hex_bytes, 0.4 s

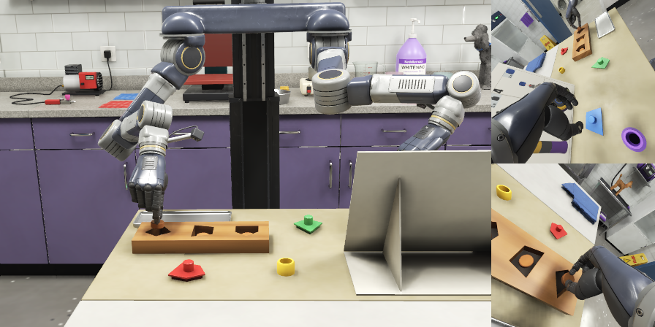R -207 455 1216, 0 100 0, -4 0 -100, 4, tips 15 34 124, 16 60 125, 7 45 62, -10 43 56, -22 42 51. L 367 397 1235, 0 100 0, 93 0 38, 33, tips 15 -23 124, 24 -71 125, 6 -71 125, -10 -40 66, -21 -39 60. Base. Camera 1324, -1 27 96, 100 2 0

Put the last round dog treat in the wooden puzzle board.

8087EF94A800800800FFF800800800800800800800800800800800800800800800800800800800800800A60800800800800800800800800800800800800800800800800800800
